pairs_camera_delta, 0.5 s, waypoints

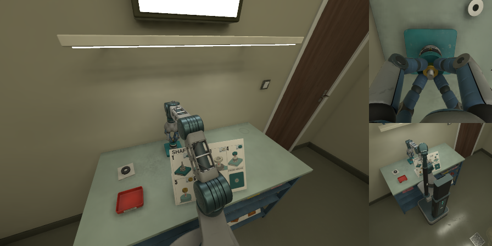R -87 118 918, 0 83 56, -45 50 -74, 24, tips 0 -20 158, 21 0 158, 0 22 157, -22 0 158. Base. Camera 727, 0 -83 -56

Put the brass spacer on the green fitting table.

position x=+0 y=-19 z=-13 grip=-16 thumb thumb_x=+0 thumb_y=+10 thumb_z=-4 index index_x=-14 index_y=+0 index_z=-6 middle middle_x=+0 middle_y=-11 middle_z=-5 ring ring_x=+15 ring_y=+0 ring_z=-6 | base forward=+0 left=+0 turn_left=+0.0
